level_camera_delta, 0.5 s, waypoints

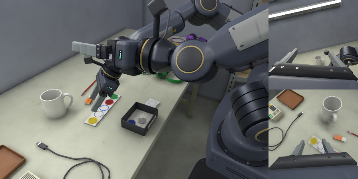R -155 424 535, -53 84 -13, -25 0 97, 62. L -84 162 410, -83 7 56, 55 29 78, 110. Camera 1269, -1 57 82, 100 2 0

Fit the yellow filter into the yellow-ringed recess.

R512483503498500505517 L500500500500500500500
